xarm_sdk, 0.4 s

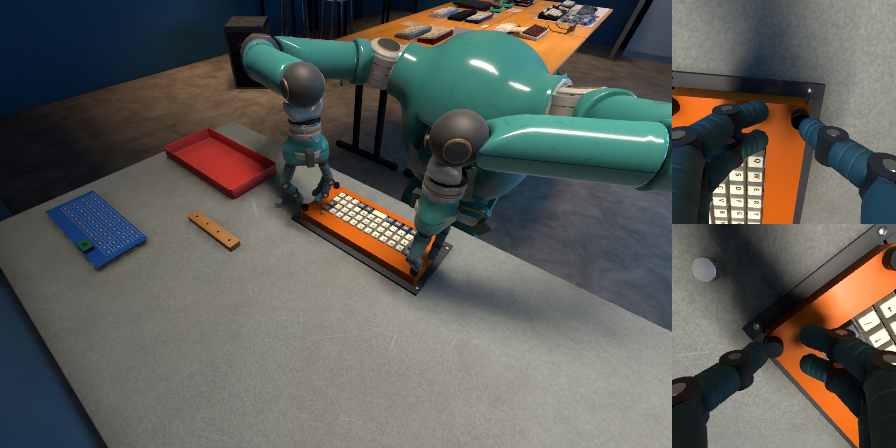R 505 -136 63, 0 -1 -100, -83 56 -1, 21, tips 0 -19 146, 12 19 147, -12 19 147. L 498 140 63, 0 0 -100, 100 5 0, 21, tips 0 19 146, 12 -19 147, -12 -19 147. Base. Camera 887 257 501, -56 -46 -69, -64 76 1
right.set_servo_cartesian([505.2, -135.9, 62.5, -179.6, -0.4, -124.0])
right.set_gripper_position(142)
right.move_thumb(0.0, -19.4, 145.6)
right.move_index(11.5, 18.8, 146.7)
right.move_middle(-11.5, 18.7, 146.7)
left.set_servo_cartesian([498.3, 140.1, 62.7, -179.9, -0.2, 92.8])
left.set_gripper_position(143)
left.move_thumb(0.0, 19.4, 145.6)
left.move_index(11.5, -18.9, 146.9)
left.move_middle(-11.5, -18.8, 146.8)
base.move(0.0, 0.0, 0.0)

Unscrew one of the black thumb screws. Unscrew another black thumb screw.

right.set_servo_cartesian([484.6, -135.2, 62.7, -179.2, 0.1, -169.5])
right.move_thumb(0.0, -19.5, 145.6)
right.move_index(11.5, 19.1, 146.6)
right.move_middle(-11.5, 19.5, 146.7)
left.set_servo_cartesian([477.6, 139.6, 61.6, -179.9, 0.1, 42.0])
left.set_gripper_position(142)
left.move_thumb(0.0, 19.5, 145.5)
left.move_index(11.5, -18.7, 146.8)
left.move_middle(-11.5, -18.6, 146.8)
base.move(0.1, -0.1, 0.0)
